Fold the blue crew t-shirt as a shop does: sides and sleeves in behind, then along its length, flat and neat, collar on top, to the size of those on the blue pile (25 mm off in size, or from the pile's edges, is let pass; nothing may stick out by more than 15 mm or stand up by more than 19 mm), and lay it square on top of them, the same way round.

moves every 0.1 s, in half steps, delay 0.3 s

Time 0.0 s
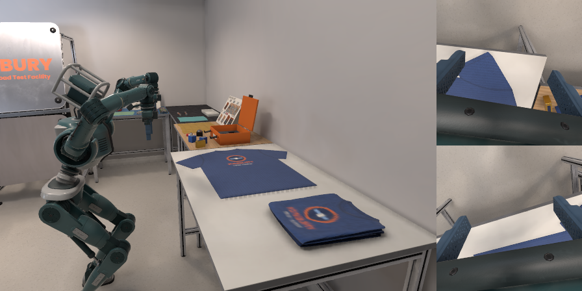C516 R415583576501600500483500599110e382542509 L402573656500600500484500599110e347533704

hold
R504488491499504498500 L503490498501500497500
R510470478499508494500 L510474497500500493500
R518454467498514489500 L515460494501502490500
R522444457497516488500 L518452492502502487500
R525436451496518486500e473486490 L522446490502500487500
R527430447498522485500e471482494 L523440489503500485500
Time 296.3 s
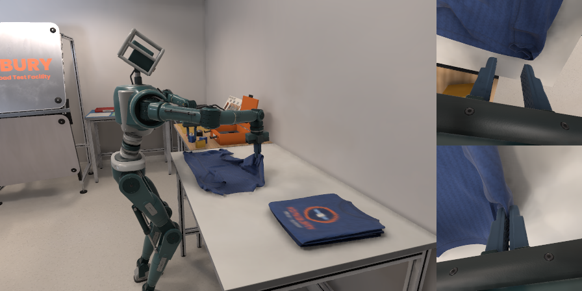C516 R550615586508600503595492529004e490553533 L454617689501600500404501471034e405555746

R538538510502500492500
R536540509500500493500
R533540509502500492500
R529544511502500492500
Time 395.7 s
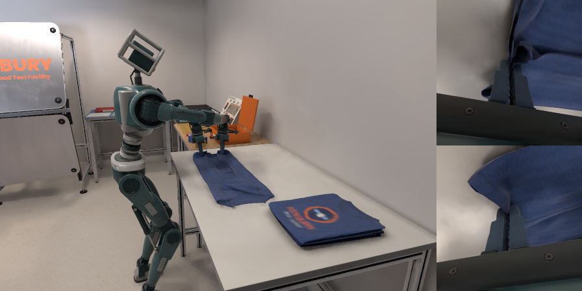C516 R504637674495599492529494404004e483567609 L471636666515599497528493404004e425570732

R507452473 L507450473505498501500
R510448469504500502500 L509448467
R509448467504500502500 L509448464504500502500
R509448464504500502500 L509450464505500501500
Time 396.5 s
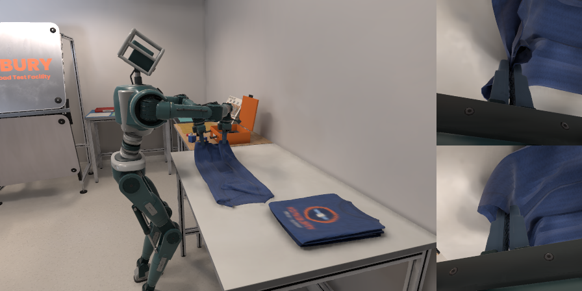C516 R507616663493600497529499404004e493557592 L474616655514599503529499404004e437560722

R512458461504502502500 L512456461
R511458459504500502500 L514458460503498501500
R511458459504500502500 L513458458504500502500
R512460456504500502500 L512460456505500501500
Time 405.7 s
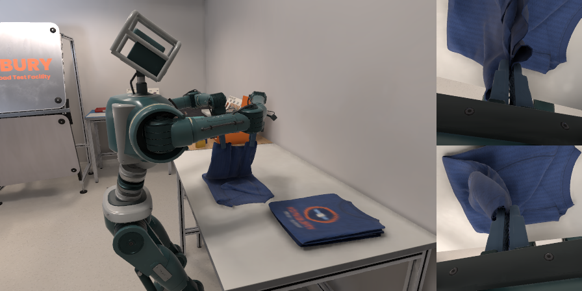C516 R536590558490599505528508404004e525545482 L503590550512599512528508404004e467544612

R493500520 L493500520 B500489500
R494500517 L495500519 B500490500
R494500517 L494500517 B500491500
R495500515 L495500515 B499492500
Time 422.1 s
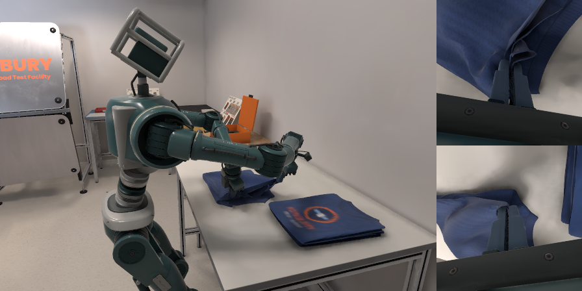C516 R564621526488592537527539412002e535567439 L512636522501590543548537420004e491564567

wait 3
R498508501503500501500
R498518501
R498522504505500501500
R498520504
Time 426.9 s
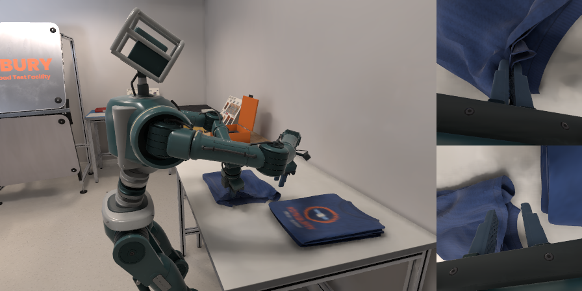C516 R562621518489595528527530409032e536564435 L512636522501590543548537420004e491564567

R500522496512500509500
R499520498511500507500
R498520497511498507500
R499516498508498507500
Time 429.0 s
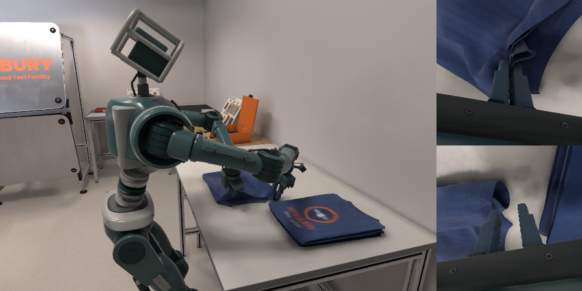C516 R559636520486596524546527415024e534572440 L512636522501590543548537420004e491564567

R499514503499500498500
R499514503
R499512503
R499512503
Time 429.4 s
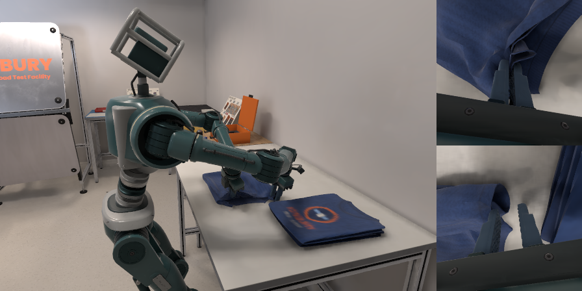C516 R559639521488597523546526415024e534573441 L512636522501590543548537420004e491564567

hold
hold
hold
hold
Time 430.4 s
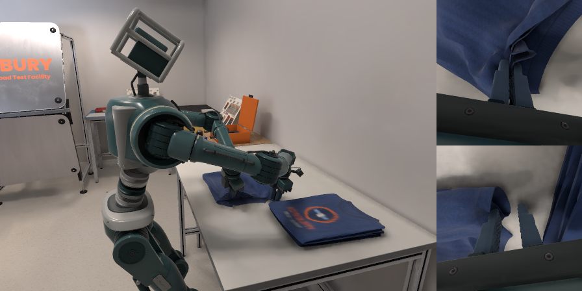C516 R559642521488597523546526415021e533574442 L512636522501590543548537420004e491564567

R500500500500500500497
hold
R500500500500500500497
hold
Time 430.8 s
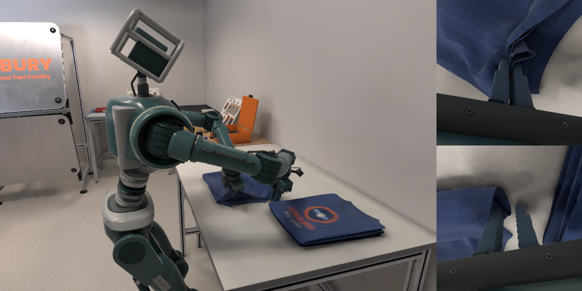C516 R559642521488597523546526415015e533574442 L512636522501590543548537420004e491564567

R500500500500500500497
hold
R500500500500500500497
hold
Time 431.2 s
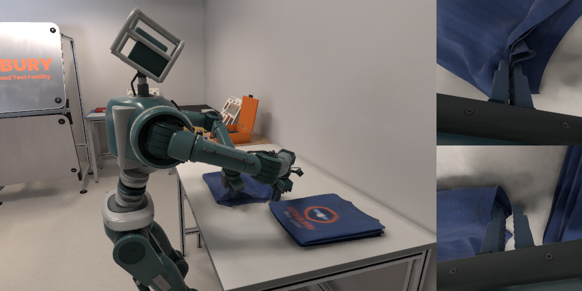C516 R559642521488597523546526415008e533574442 L512636522501590543548537420004e491564567

hold
R500502500
hold
R499502503
R499502503
R499502503
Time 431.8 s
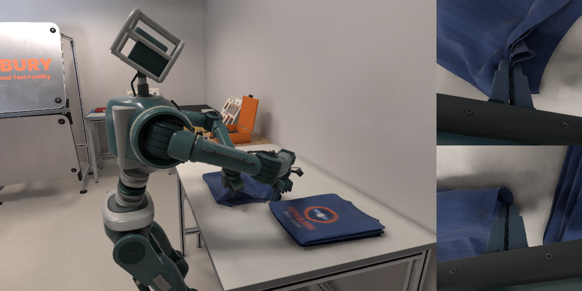C516 R559642522488597523546526415002e533574442 L512636522501590543548537420004e491564567

hold
R498502501
R498502501
R499502503
hold
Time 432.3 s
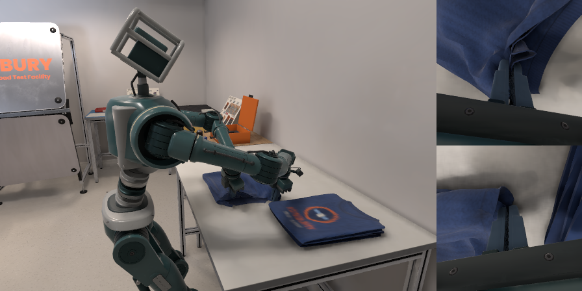C516 R558642522488597523546526415002e533574443 L512636522501590543548537420004e491564567

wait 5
R497498499499502503500
R493494500501506506500
R491492501502506508500
R491494501502506508500
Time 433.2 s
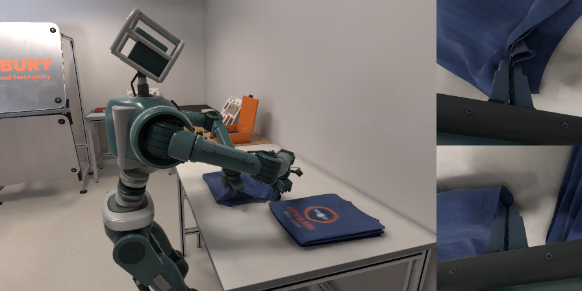C516 R558642522488597523546526415002e533574443 L512636522501590543548537420004e491564567

R493494500501506506500
R493496500501506506500
R490498499502506508500
R488500500502506508500
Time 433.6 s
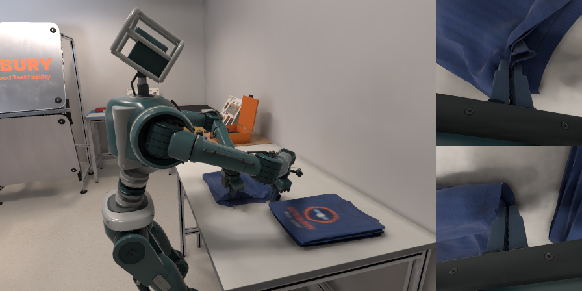C516 R557641522484596524541529413002e533574442 L512636522501590543548537420004e491564567

R488498500501506506500
R488498500501506506500
R488500500501506506500
R488500500501506506500
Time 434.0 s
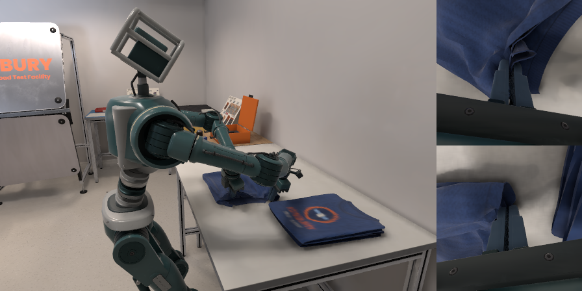C516 R555640522480594526535532412002e533575441 L512636522501590543548537420004e491564567

R490500499501506506500
R490500499500506507500
R488500500501506509500
R486500499502504508500
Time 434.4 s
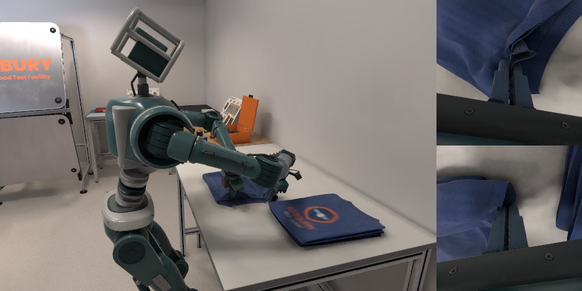C516 R552640522477593528529534411002e533576439 L512636522501590543548537420004e491564567

R486500499501504506500
R486498499500506504500
R486498499501506506500
R487500498501504506500
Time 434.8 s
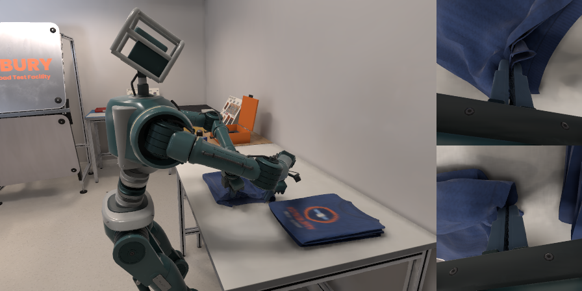C516 R549640522473591530523537410002e532577438 L512636522501590543548537420004e491564567

R491500501500502504500
hold
hold
hold
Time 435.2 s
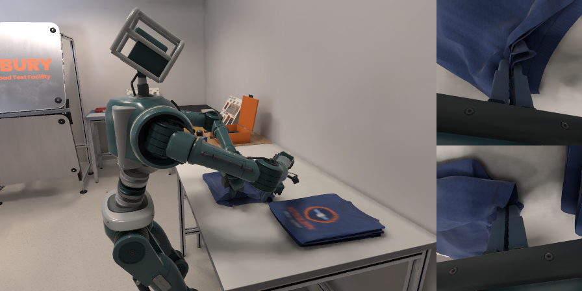C516 R546640522470590532519538409002e532578436 L512636522501590543548537420004e491564567

hold
R496502500501500502500
R492500502502502503500
R488500503503502505500
R486500504503502505500
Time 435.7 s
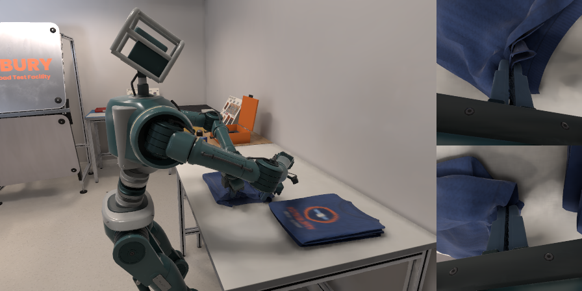C516 R546640522470590532518538409002e532578437 L512636522501590543548537420004e491564567

R484500505504502507500
R483500507504502507500
R485500506504500507500
R484500505504500507500
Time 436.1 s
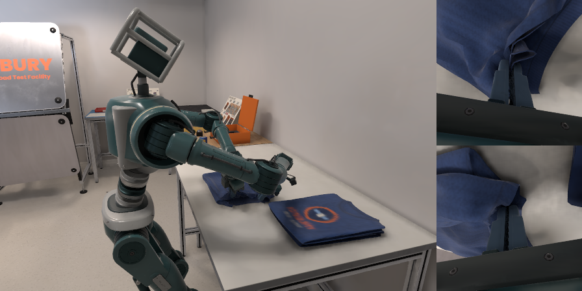C516 R543640523466588534515541410002e531579436 L512636522501590543548537420004e491564567

R486500504503500505500
R490500503503502505500
R495500503
hold
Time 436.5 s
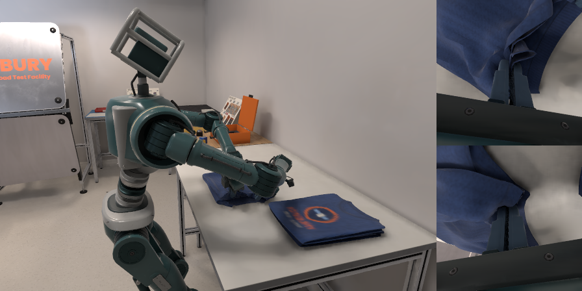C516 R540640524463585537513544411002e531580435 L512636522501590543548537420004e491564567

hold
hold
R500500500500500500511
hold
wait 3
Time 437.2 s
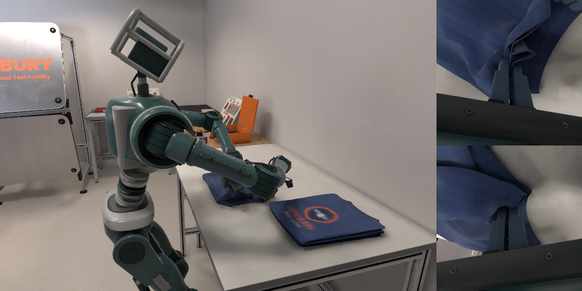C516 R539640524462584538511545411002e531581435 L512636522501590543548537420004e491564567

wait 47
R501500497
hold
hold
R501500497
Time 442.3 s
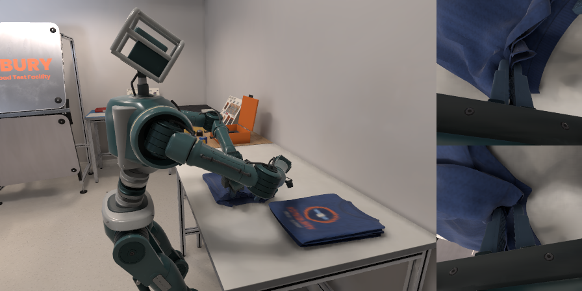C516 R539640524462584538511545411013e531581435 L512636522501590543548537420004e491564567

R501498495
R504498491
R505498488
R505496485
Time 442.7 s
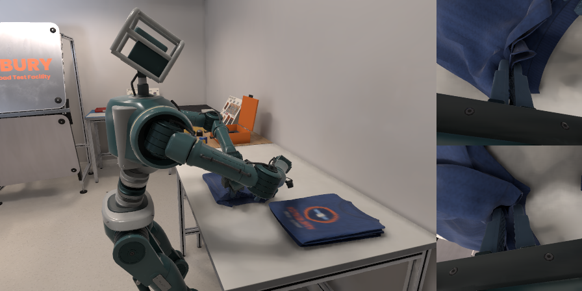C516 R539640524462584538511545411013e531581434 L512636522501590543548537420004e491564567

R507496484
R507494484
R507494484
R508490486501498497500
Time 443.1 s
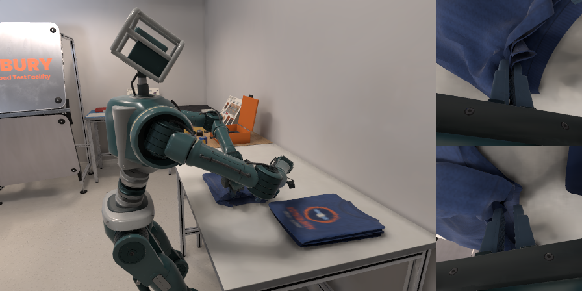C516 R540639521462584538511545411013e531581432 L512636522501590543548537420004e491564567

R511486487
R515480486500500496500
R517478485500500493500
R516478488500498493500
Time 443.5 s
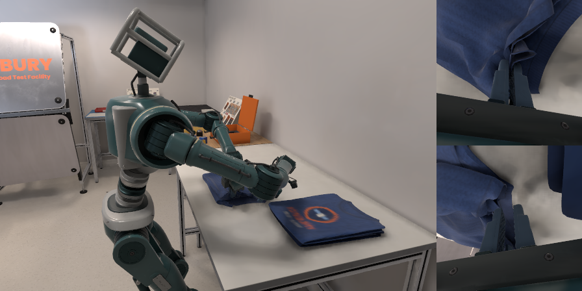C516 R542638518462585538513545412013e531580429 L512636522501590543548537420004e491564567

R517478490500498493500
R517480493500498493500
R516484495500498493500
R517484497500498493500
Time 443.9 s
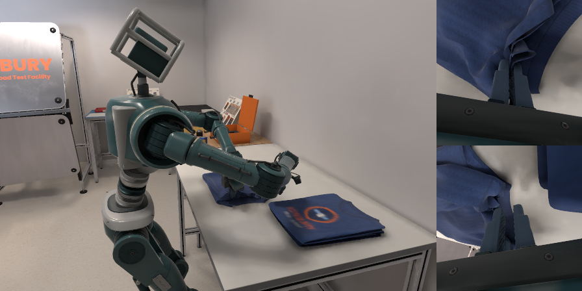C516 R545633515466586538515545412013e531577427 L512636522501590543548537420004e491564567

R519484496500498493500
R520486498500498493500
R520488498500498493500
R519488501502498492500e504484500
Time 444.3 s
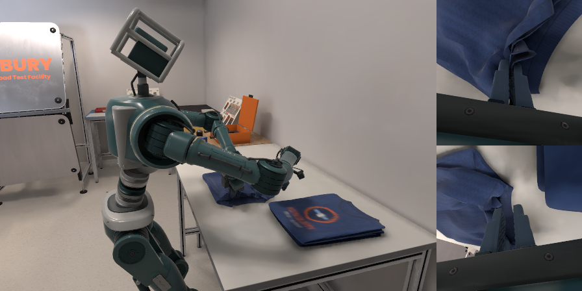C516 R550629514471588538519544412013e532574425 L512636522501590543548537420004e491564567

R520488502502500492500
R513492502500500496500
hold
R500500500
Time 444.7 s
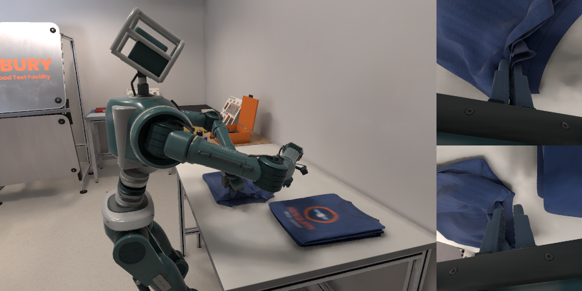C516 R553626514475589538523544413013e533572425 L512636522501590543548537420004e491564567

hold
R500502500502500499519
R497504499503500501500
R494506501505500501500
R492508502508500502500
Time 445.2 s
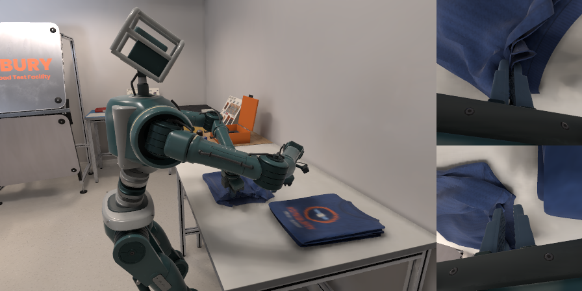C516 R554626514476589538523543413013e533571426 L512636522501590543548537420004e491564567

R489510502511502503500
R489512502512502505500
R488512503514500504500
R488512503514500504500
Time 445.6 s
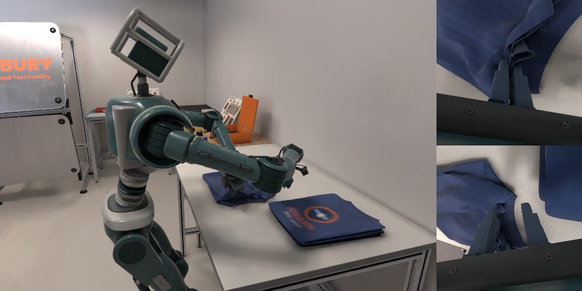C516 R553627514475587543522549416032e532573423 L512636522501590543548537420004e491564567

R488512503514502504500
R490512503512502505500
R491512501512500505500
R492508502511500503500
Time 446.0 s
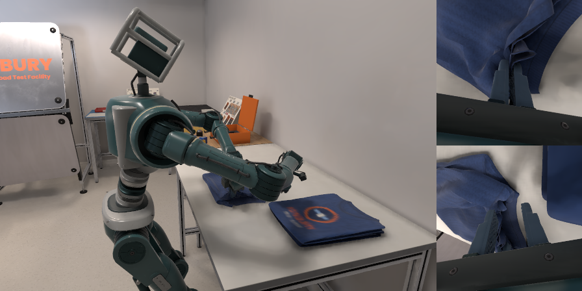C516 R550630515473582551521557420032e531576420 L512636522501590543548537420004e491564567

R492506502508500502500
R496504500
hold
R500500500
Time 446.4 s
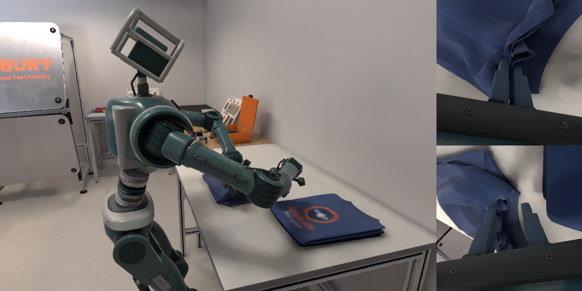C516 R549632515471576558519564425032e528579418 L512636522501590543548537420004e491564567

hold
R498498501498500501481
R488488507490498503500
R476480514484496505500
R472478519480494505500
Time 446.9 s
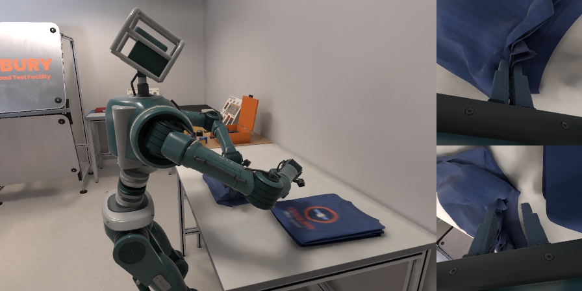C516 R548632515471576558518564425030e528580417 L512636522501590543548537420004e491564567

R475482517480496505500
R475486517481496504500
R476488519482496506500
R477492520482494506500
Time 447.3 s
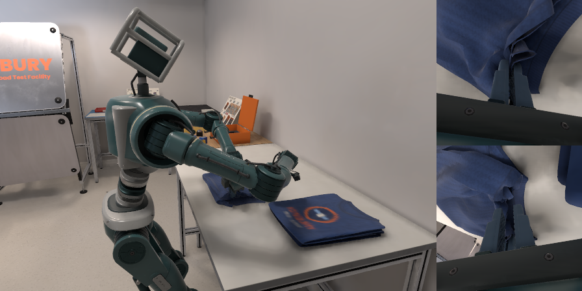C516 R543628518467581548519556419013e530577422 L512636522501590543548537420004e491564567

R480498521483496503500
R480504521485496502500
R481508523485496502500
R481514527485496502500
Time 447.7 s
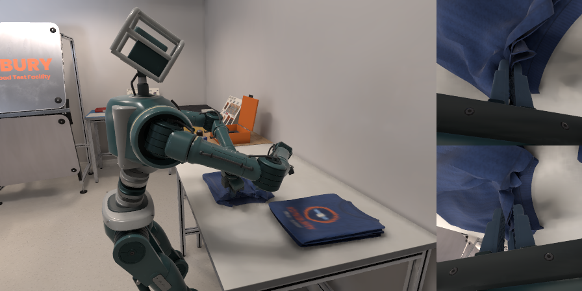C516 R538626522462586536520545413013e533574430 L512636522501590543548537420004e491564567

R482520529485496502500
R481524527488496503500
R485524525489498502500
R489526520488498500500
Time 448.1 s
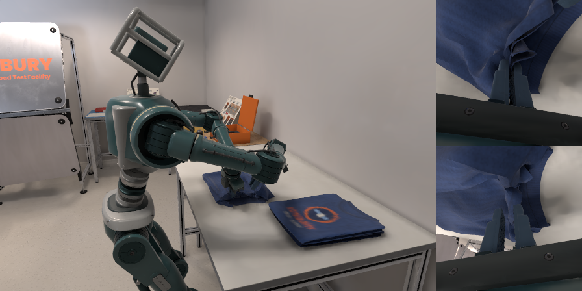C516 R534629527460589524522535409013e534573441 L512636522501590543548537420004e491564567

R491522517491498501500
R498520513495500499500
R503520510496500498500
R508516509
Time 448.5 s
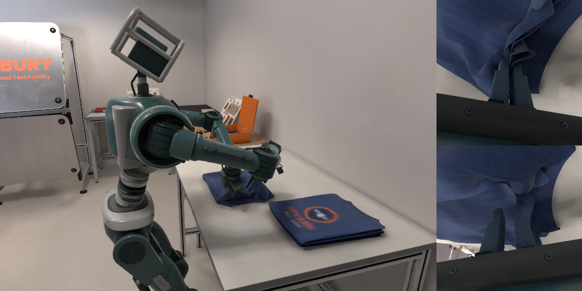C516 R531634533459590515523526406013e532574453 L512636522501590543548537420004e491564567

R512512509501500497500
R514506508501500497500
R516502507501500497500
R518500508501500497500
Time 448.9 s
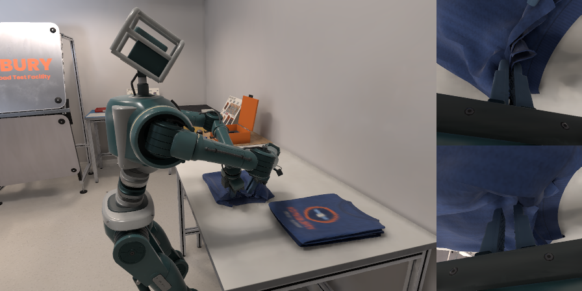C516 R532638535460591514524524406013e530575457 L512636522501590543548537420004e491564567

R518500508500500496500
R518500508501500495500
R520500507501502495500
R521500509502502496500
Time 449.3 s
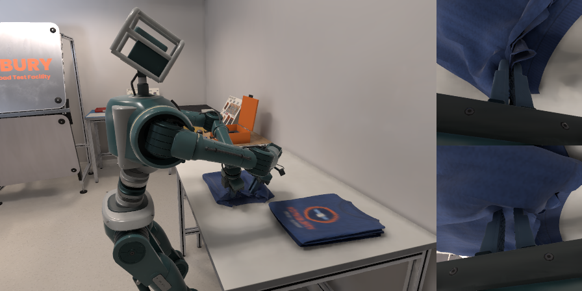C516 R535638536462591514524524406013e530575459 L512636522501590543548537420004e491564567

R521500509501500495500
R521500509501500495500
R523500508501502495500
R522500506501502495500
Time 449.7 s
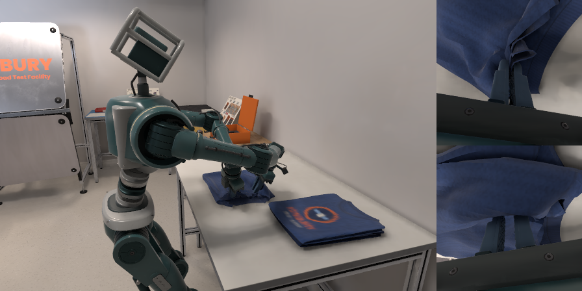C516 R540638538465592515524525406013e530574461 L512636522501590543548537420004e491564567

R520500507501500495500
R520500507501500495500
R521500509501500495500
R519500510503502494500
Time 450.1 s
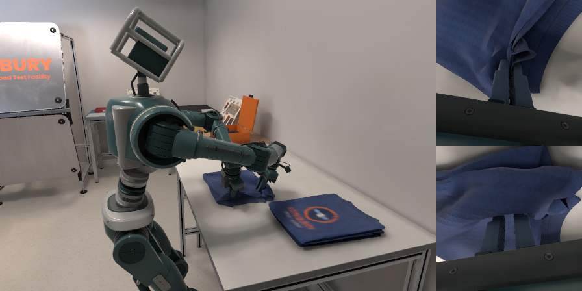C516 R544638539469594516525524406013e529573464 L512636522501590543548537420004e491564567

R519500510503502494500
R520500507503500494500
R520500507502500492500
R518500508502502492500
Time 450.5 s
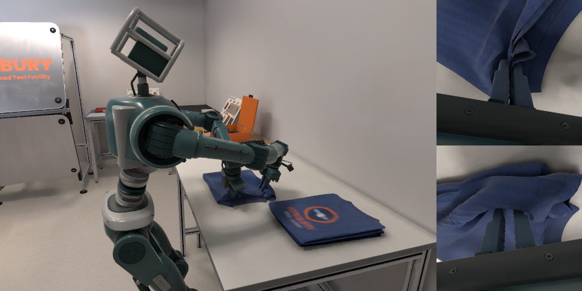C516 R549638541473595518525525406013e528572467 L512636522501590543548537420004e491564567

R518502508503502494500
R518502508503500494500
R517500506503500494500
R516500507503502494500
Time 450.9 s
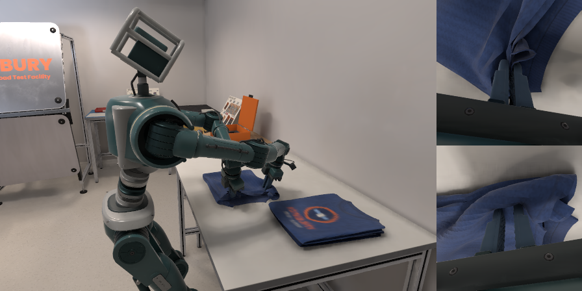C516 R553638543478596520526525407013e528571468 L512636522501590543548537420004e491564567

R515500505504502495500
R515496503504502495500
R518490499504502495500
R516482495504500495500
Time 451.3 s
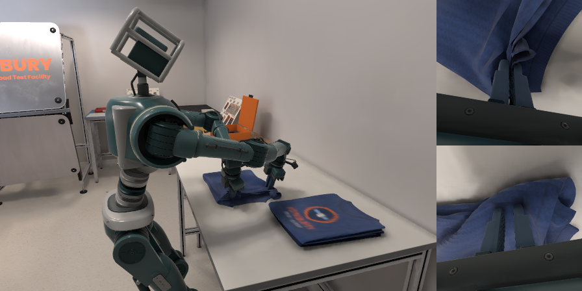C516 R556638544482596522526526407013e527571469 L512636522501590543548537420004e491564567

R514474492504500495500
R513470490
R513470486502500499500
R506472483502500499500
